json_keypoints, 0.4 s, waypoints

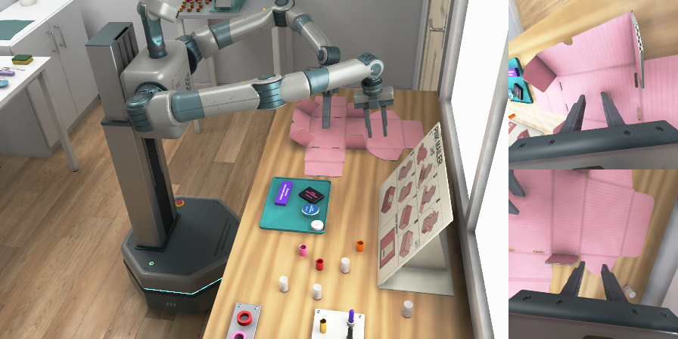R 841 -57 79, 16 0 -99, 99 1 16, 40. L 651 66 25, 1 -46 -89, 2 89 -46, 38. Base. Camera 787 -1622 1104, -20 77 -60, 98 19 -8
{"right": {"points": [821.5, -56.6, 197.4, 810.8, -57.4, 74.1, 870.3, -56.5, 83.7]}, "left": {"points": [650.5, 121.0, 131.3, 651.8, 91.5, 11.5, 650.8, 40.2, 38.0]}, "base": [0.0, 0.0, 0.000]}

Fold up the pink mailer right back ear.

{"right": {"points": [801.3, -57.3, 160.6, 810.6, -56.8, 40.5, 830.6, -56.4, 43.8]}, "left": {"points": [650.6, 119.6, 115.9, 649.8, 90.3, -4.4, 649.0, 36.9, 23.8]}, "base": [0.1, 0.1, 0.000]}
